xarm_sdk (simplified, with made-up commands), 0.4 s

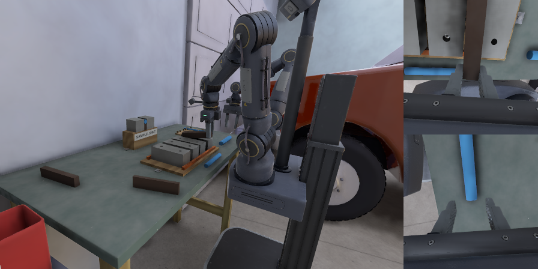R 292 -239 905, 0 16 -99, 100 -1 0, 47. L 289 81 927, 1 -17 -98, 2 -98 18, 23. Base. Camera -53 894 1167, 41 -87 -27, -89 -44 7
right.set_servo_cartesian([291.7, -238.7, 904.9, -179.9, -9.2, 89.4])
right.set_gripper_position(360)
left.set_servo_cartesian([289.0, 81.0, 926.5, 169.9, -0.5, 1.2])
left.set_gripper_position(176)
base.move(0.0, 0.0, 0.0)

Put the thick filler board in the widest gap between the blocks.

right.set_servo_cartesian([291.7, -238.6, 904.9, -179.9, -9.1, 89.4])
left.set_servo_cartesian([288.3, 80.5, 919.9, 174.8, -0.8, 0.9])
left.set_gripper_position(128)
base.move(-0.1, -0.2, 0.0)
